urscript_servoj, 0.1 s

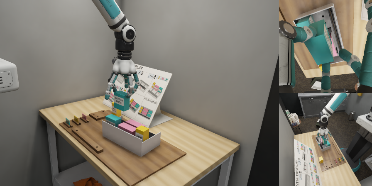R joints 12 38 102 1 40 59, 586 -108 210, 0 1 -100, 32 -95 -1, 59, tips 0 -38 146, 90 -29 145, 20 28 145, -23 34 147, -90 -29 145. Torso joints 885. Base. Camera -63 -767 518, 72 62 -32, 67 -74 4
servoj([0.2061, 0.6584, 1.7859, 0.0105, 0.6994, 1.0277])
rq_move(159)
set_thumb([0.000, -0.038, 0.146])
set_index([0.090, -0.029, 0.145])
set_middle([0.020, 0.028, 0.145])
set_ring([-0.023, 0.034, 0.147])
set_little([-0.090, -0.029, 0.145])
set_torso([0.885])
set_base([0.000, 0.000, 0.0000])

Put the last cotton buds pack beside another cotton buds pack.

servoj([0.2054, 0.7340, 1.7761, 0.0055, 0.6293, 1.0322])
rq_move(183)
set_thumb([0.000, -0.033, 0.145])
set_index([0.090, -0.030, 0.145])
set_ring([-0.019, 0.026, 0.145])
set_little([-0.089, -0.029, 0.145])
set_base([0.000, 0.000, -0.0001])
